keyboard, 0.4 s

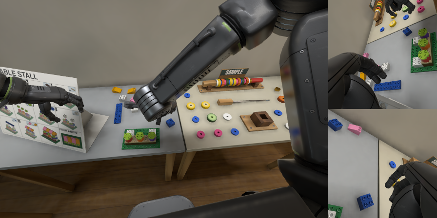R -5 395 298, 0 100 0, 34 0 94, 36, tips 13 6 94, 12 73 95, 5 36 62, -9 34 55, -18 33 50. L -298 320 247, 0 100 0, -77 0 -64, 54, tips 12 -6 104, 20 -73 105, 6 -73 105, -8 -34 55, -18 -33 50. Base. Head -10 50. Camera 522, 0 77 64, 100 0 0

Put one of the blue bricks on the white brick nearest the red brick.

R> x1 L> a1 B -4 -4 9.6
